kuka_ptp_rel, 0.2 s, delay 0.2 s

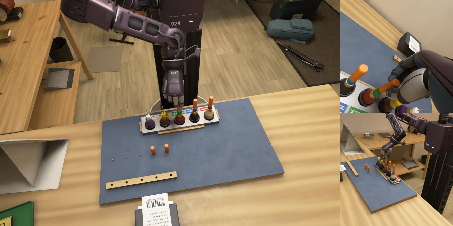R joints 119 32 -125 129 58 -71 114, 463 -81 155, 3 0 -100, 99 -16 3, 7, tips 13 29 104, 20 49 105, 5 46 105, -9 35 50, -18 34 45. Torso joints 682. Base. Camera 914 -144 719, -59 4 -81, 15 99 -6

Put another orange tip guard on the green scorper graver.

PTP_REL {A1 0.59, A2 -0.57, A3 -1.05, A4 -0.16, A5 -0.09, A6 0.87, A7 0.62}
GRIP(0.0)
